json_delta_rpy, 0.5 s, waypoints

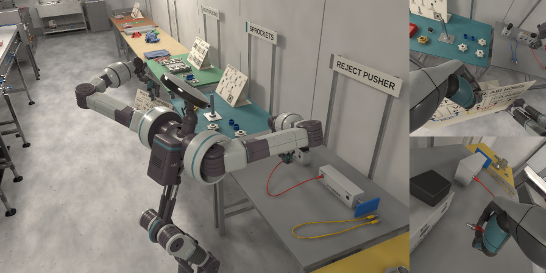R 686 -153 45, -1 9 -100, -38 -92 -8, 0, tips 24 43 132, 27 70 135, 9 56 78. L 321 643 362, -42 -57 -71, -86 0 50, 0, tips 20 -48 152, 27 -65 154, 6 -66 154. Base. Camera -732 -1092 1240, 55 66 -51, 74 -67 -6

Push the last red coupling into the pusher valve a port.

{"right": {"position": {"x": 56.1, "y": -22.5, "z": -4.7}, "rotation": {"roll": -0.3, "pitch": -0.8, "yaw": -3.9}, "thumb": {"thumb_x": 3.5, "thumb_y": 17.9, "thumb_z": -8.5}, "index": {"index_x": 3.9, "index_y": -17.9, "index_z": -11.0}, "middle": {"middle_x": 0.0, "middle_y": 0.0, "middle_z": -0.1}}, "left": {"position": {"x": 0.4, "y": -0.2, "z": 0.7}, "rotation": {"roll": 0.0, "pitch": 0.2, "yaw": 0.0}, "thumb": {"thumb_x": 5.9, "thumb_y": -32.8, "thumb_z": -15.7}, "index": {"index_x": 1.4, "index_y": 20.9, "index_z": -10.1}, "middle": {"middle_x": 0.7, "middle_y": 11.1, "middle_z": -5.3}}, "base": {"forward": 0.1, "left": 0.0, "turn_left": 0.0}}
